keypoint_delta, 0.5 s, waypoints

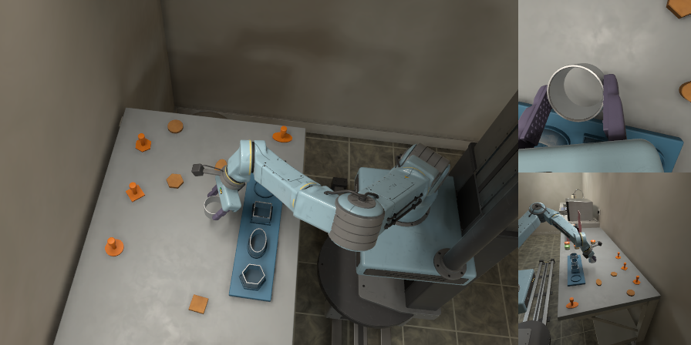R -54 1181 642, -51 85 -11, -25 -2 97, 55. Base. Camera 1276, 5 85 52, 100 -6 0

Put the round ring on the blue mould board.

R621499583497500513505501495
